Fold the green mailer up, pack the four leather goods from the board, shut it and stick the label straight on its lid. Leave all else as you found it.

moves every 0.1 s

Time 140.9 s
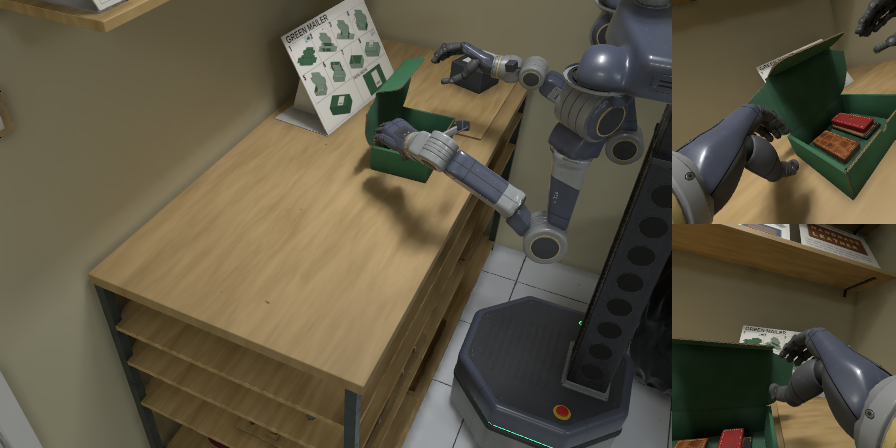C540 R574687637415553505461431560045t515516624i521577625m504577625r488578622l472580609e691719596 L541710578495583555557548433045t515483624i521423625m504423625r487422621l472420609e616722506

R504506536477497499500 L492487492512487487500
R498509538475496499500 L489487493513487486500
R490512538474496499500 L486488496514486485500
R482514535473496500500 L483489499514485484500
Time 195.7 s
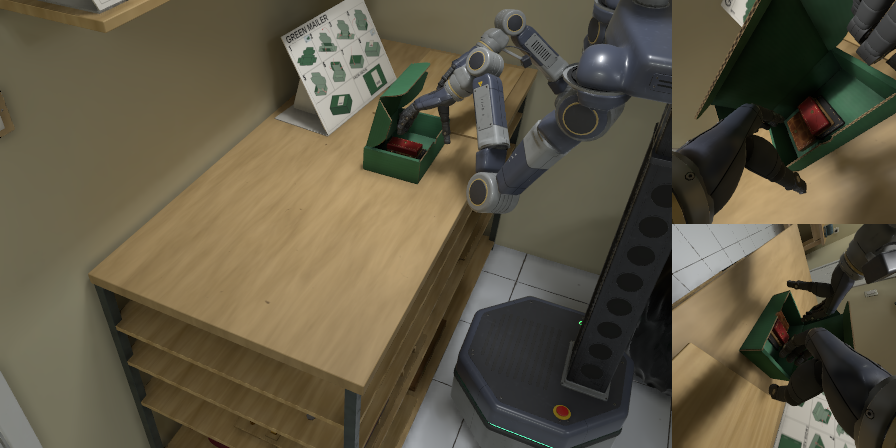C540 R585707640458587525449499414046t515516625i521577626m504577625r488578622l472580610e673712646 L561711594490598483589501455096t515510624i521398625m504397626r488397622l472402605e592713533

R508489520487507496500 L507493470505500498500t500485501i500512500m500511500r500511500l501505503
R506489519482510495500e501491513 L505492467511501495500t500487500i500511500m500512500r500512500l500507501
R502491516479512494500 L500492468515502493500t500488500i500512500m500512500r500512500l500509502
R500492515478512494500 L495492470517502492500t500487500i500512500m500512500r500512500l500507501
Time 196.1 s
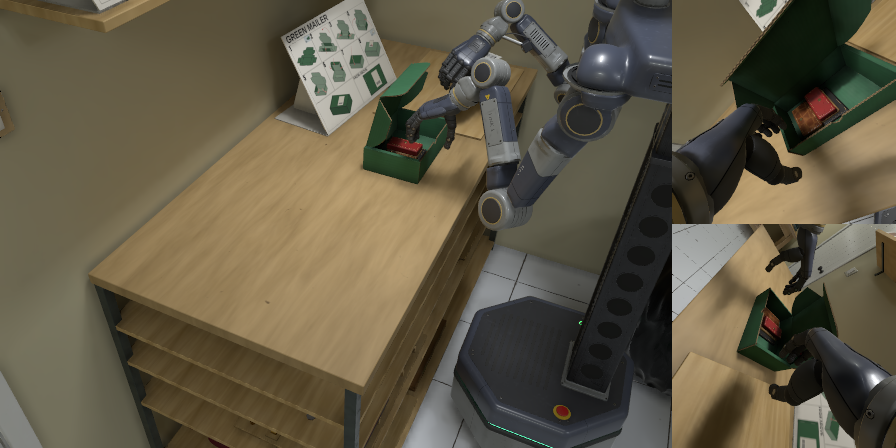C540 R587703648466594507436482425046t515516625i521577626m504577625r488578622l472580610e673710651 L562708582496600498589502454063t515493624i521415626m504414625r488414622l472414609e599718524

R498492515478512494500 L491492471518502491500t500496500i500501500m500501500r500505500l500503500
R496493515478512493500 L488491472518502491500t500488499i500504500m500502500r500505500l500505500
R494493514478512493500 L486491474517502492500t500497500m500504500
R492493512478512494500 L483491476517502492500
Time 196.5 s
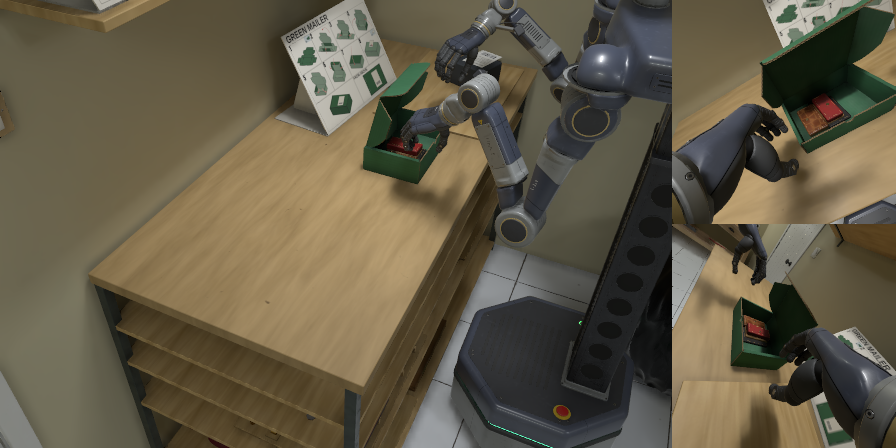C540 R586700653474594479422467447046t515516625i521577626m504577625r488578622l472580610e671707654 L558704571510596524587503452046t515482624i521422626m504419625r488422622l472419609e606721517

R490494511479513494500 L480491479517502492500t500496500i500503500m500502500
R489495510479513494500 L477491483518502492500t500501500i501500500m500501500
R488496508478512494500 L475492487518502492500i500499500
R487496507478512494500 L474492491518502492500i500499500
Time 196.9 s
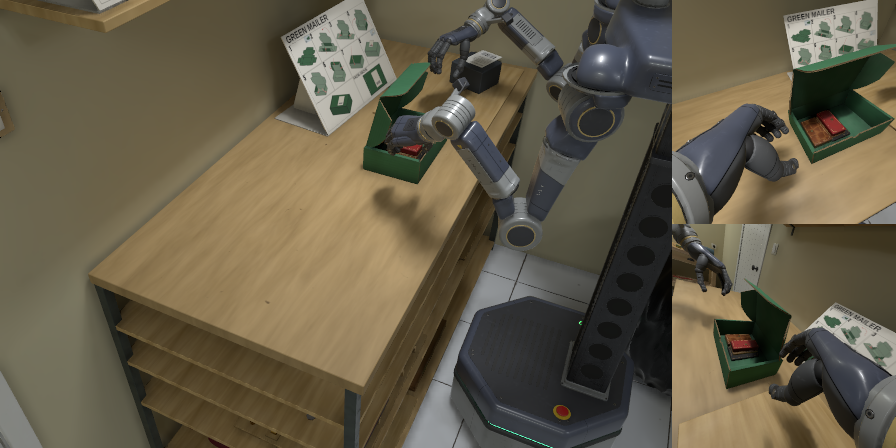C540 R581698657476585453411461475046t515516625i521577626m504577625r488578622l472580610e668707655 L548700565522585548586506450045t515482624i521423625m504422625r488422622l472420609e604720515

R486497506479512494500e497500500 L474492496518501492500
R487497504478513494500 L474493500517501492500
R487498503478513494500 L474495504517502492500
R487498502478512494500 L475496508518502492500e489496498
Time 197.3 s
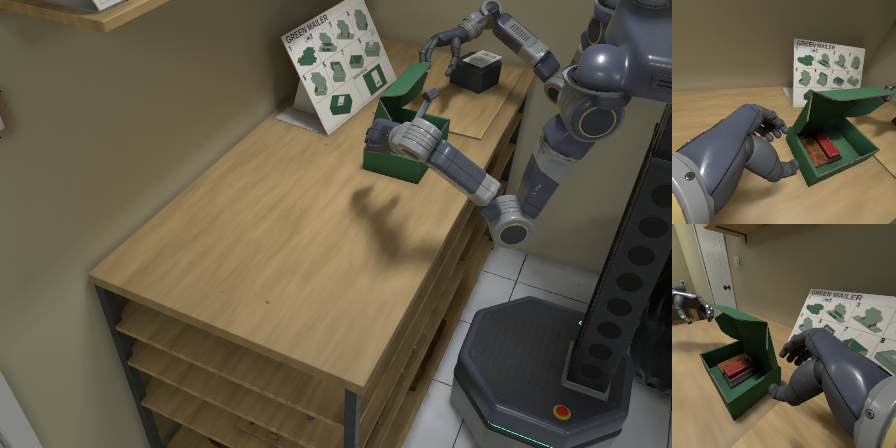C540 R575696659473568432406466504046t515516625i521577626m504577625r488578622l472580610e667708653 L537697565534566567586508449046t515483624i521423625m504422625r488422622l472420609e598719515

R486498501479512494500 L476497512518501492500
R487499500479512494500 L478497515517501492500
R485499499479512494500 L480498518516502493500
R481498498481511495500 L479497522511501496500
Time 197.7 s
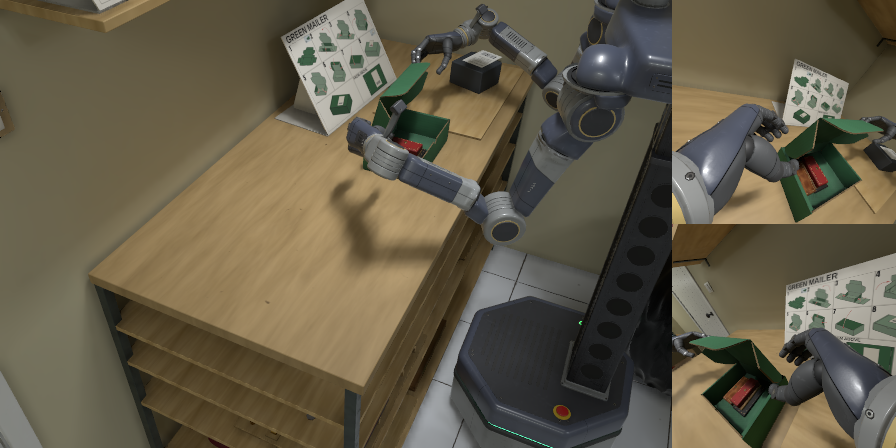C540 R568695659464546418407481530046t515516625i521577626m504577625r488578622l472580610e665710650 L527695573543542580585511449046t515483624i521423625m504422625r488422622l472420609e593717516

R481498498487508496500 L483497521506500498500
R490499498494504498500 L492498511
hold
L501499499500499500500
